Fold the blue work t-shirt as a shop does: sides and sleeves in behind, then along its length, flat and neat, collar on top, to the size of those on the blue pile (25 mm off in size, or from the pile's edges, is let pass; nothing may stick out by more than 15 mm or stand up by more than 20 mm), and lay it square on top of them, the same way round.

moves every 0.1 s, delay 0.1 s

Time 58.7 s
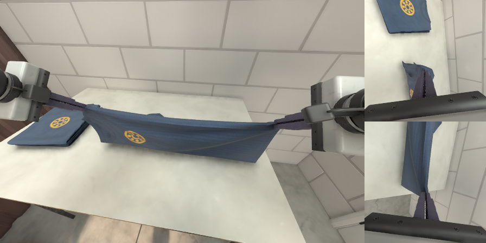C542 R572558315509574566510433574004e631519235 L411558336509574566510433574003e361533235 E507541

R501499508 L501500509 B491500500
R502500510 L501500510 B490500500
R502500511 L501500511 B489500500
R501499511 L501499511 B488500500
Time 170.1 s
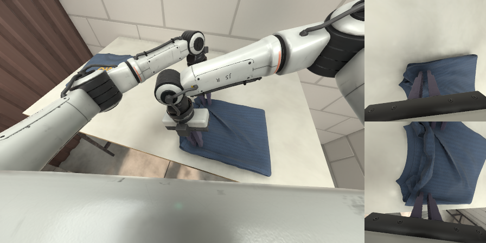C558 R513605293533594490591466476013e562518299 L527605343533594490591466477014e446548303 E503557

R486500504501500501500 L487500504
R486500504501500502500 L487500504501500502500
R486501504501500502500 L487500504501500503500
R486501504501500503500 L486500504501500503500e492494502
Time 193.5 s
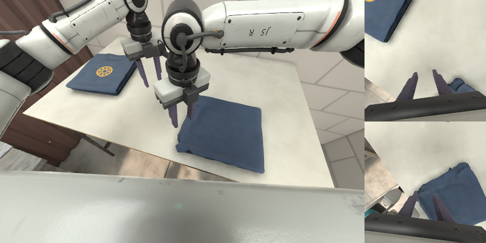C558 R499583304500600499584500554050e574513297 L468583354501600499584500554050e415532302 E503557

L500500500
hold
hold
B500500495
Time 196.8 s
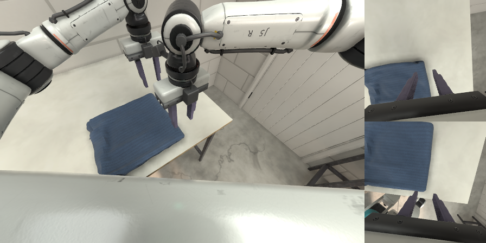C558 R499585305499600498584501555050e575515297 L467585354499600499584502555050e416533302 E503557

R498521503498499504497 L496521502498499504500
R497523503498499504500 L496523502498499504500
R498523503498499504500 L496523502498499504500
R499523502498499504500 L497523501498499503500
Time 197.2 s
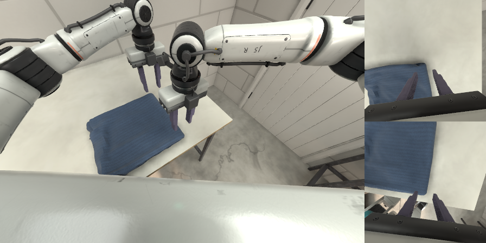C558 R498594306494600495583508556047e577522297 L465594354493600496583508556050e419537303 E503557

R500523501498499504500 L499523501498499503500
R500523500 L500523500
R500522500 L500523500
R499518500 L499518500
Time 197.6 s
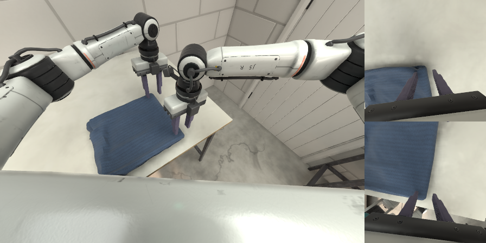C558 R498604306490599493581513557047e578528297 L465604355490599493582512556050e422541303 E503557

R500513500 L500513500
R500507500 L500507500
hold
L500500500
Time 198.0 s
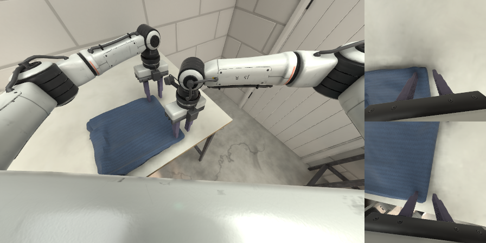C558 R498609306490599493581512557047e578530297 L464609355490599493582512556050e422543303 E503557

hold
hold
L500501500
R500501500 L500502500
L499504500
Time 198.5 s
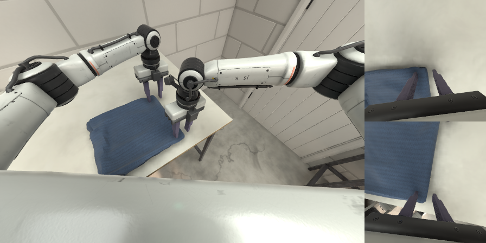C558 R498609306490599493581512557047e578530297 L465609355490599493582512556050e422543303 E503557

R500502500 L499504500
L499504500
L500503500
R500502500 L500503500
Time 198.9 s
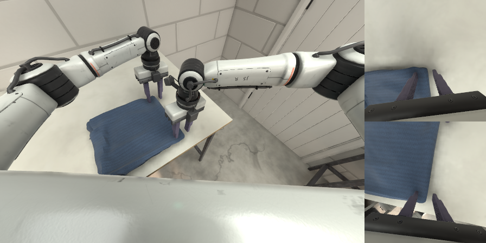C558 R498609306490599493581512557047e578531297 L464610355490599493582512556050e422543303 E503557

L500503500
hold
R499501500 L500504500
R499502500
hold
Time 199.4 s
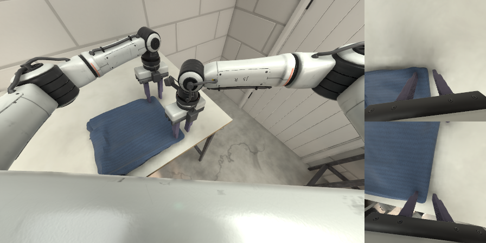C558 R498610306490599493581512557047e577531297 L464610355489599493582513556050e422544303 E503557

hold
R500502500
hold
L499504500
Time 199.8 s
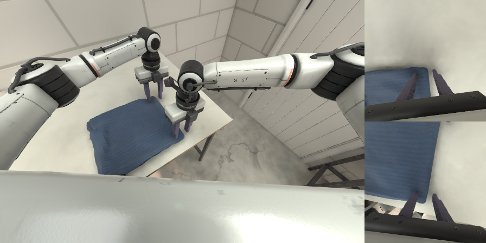C558 R498610306490599493581513557047e577531297 L464611355489599493582513556050e422544303 E503557

R500501501
hold
R500502500 L500504500
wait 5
R500501501500500500496 L500504500500500499496
R499501500 L499504499
R498502499500500499492 L498504499500500499491
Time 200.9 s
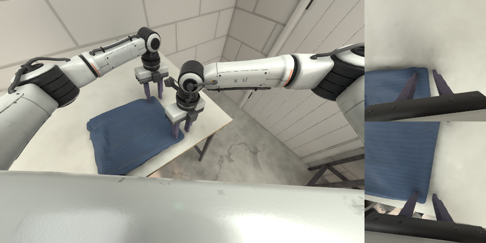C558 R498611306489599493581513557047e578531297 L464610355490599493582512556050e422544303 E503557

R498502499 L497504498
R499501499500500500496 L497504498500500500493
R498502499 L498504499
R498502499500500499496 L498504499500500499494
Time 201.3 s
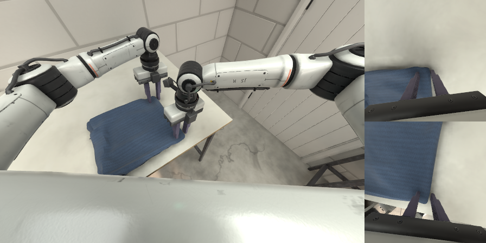C558 R497611306489599493581513557035e577531298 L463610354489599493581513557037e421544302 E503557

R498501499500500499500 L498504498
R499502500500500500497 L498504498500500499496
R499502499 L497504498
R499502499500501499494 L497505498500500500494
